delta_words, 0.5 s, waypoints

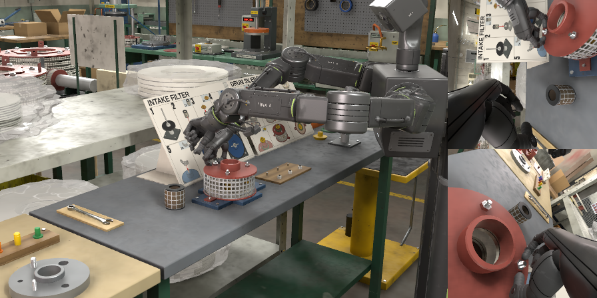R -26 531 1654, -11 98 15, -79 0 -61, 11, tips 12 23 90, 15 56 92, 6 37 56, -8 34 50, -18 33 45. L -83 432 1451, -55 82 -18, 32 0 -95, 11, tips 15 -23 90, 15 -56 92, 6 -37 62, -8 -34 56, -18 -33 50. Base. Camera 614, 0 28 96, 100 -1 0

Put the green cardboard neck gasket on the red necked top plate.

R right 1 up 2 near 2 close 1t502500500i499500500m500500506r500500505l500500502 L right 0 open 1t500500500i499499500m500500500r500500499l500500500 B500500500
